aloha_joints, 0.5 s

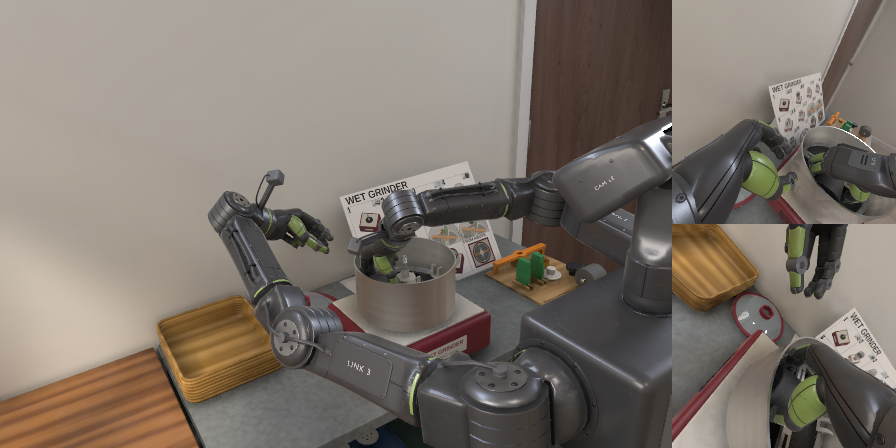R joints 100 3 -89 80 65 -92 70, 534 52 169, -5 -16 -99, 100 3 -6, 51, tips 16 13 124, 25 79 125, 7 79 125, -11 43 56, -22 42 51. L joints 82 20 -26 40 88 -94 2, 618 138 263, -40 -62 -67, -84 54 1, 26, tips 15 -26 124, 24 -67 125, 6 -68 125, -10 -40 66, -21 -39 59. Torso joints 313. Base. Camera -290 590 748, 81 -43 -40, -50 -86 -8
[1.431, 0.342, -0.462, 0.706, 1.532, -1.638, 0.034, 0.28, 0.015, -0.026, 0.124, 0.024, -0.067, 0.125, 0.006, -0.068, 0.125, -0.010, -0.040, 0.066, -0.021, -0.039, 0.059, 1.751, 0.058, -1.545, 1.399, 1.133, -1.605, 1.229, 0.53, 0.016, 0.013, 0.124, 0.025, 0.079, 0.125, 0.007, 0.079, 0.125, -0.011, 0.043, 0.056, -0.022, 0.042, 0.051, 0.313, 0.000, 0.000, 0.000]

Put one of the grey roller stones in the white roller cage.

[1.431, 0.341, -0.462, 0.706, 1.532, -1.638, 0.034, 0.28, 0.015, -0.026, 0.124, 0.024, -0.068, 0.126, 0.006, -0.068, 0.125, -0.010, -0.040, 0.066, -0.021, -0.039, 0.059, 1.727, 0.060, -1.559, 1.409, 1.111, -1.592, 1.243, 0.38, 0.017, 0.037, 0.120, 0.023, 0.067, 0.123, 0.006, 0.067, 0.122, -0.011, 0.043, 0.055, -0.022, 0.042, 0.051, 0.313, 0.000, 0.000, 0.000]
